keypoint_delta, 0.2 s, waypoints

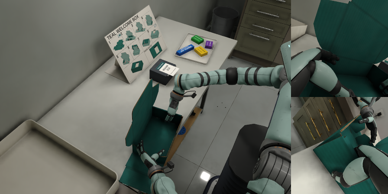R 113 992 772, -20 97 10, -37 2 -93, 4, tips 13 34 102, 17 51 103, 3 51 103. L 25 946 580, 30 29 91, 93 12 -34, 81, tips 13 11 103, 18 -89 104, 2 -91 106. Base. Camera 1860, 0 73 68, 100 0 0

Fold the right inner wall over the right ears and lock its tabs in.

R502500508493501480497498489t503522488i499487495m500493497 L499504500502497500501501501t500500500i500500500m495501499 B500500500
